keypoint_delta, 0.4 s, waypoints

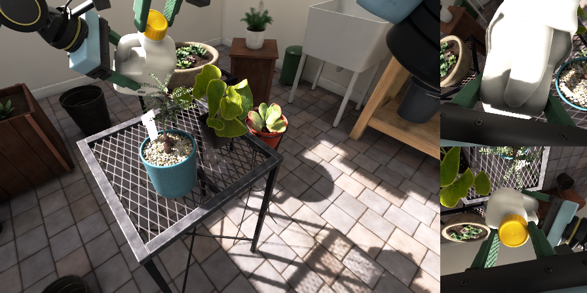R -115 112 432, -44 80 40, -71 -4 -70, 46. L -198 219 477, 47 71 52, 17 51 -84, 82. Camera 502, 0 70 71, 100 0 0

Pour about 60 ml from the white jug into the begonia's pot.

R501497498493499494507501507 L500499499499495509502503493
